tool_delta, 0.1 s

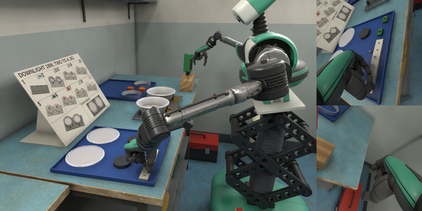R 293 330 1676, 0 100 1, -92 -1 40, 35, tips 15 13 125, 15 81 125, 6 43 74, -10 40 66, -22 39 59. L -36 434 594, 1 100 0, 45 -1 -90, 0, tips 17 -36 107, 19 -54 109, 6 -44 69, -10 -40 61, -21 -40 55. Base. Camera 1229, 0 36 93, 100 0 0

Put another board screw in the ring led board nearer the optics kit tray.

R500500500500500500501t501499500i501499500m500500500r500501499l500500500 L500501500t501496498i501504498m500500498r500500498l500500498 B500500500
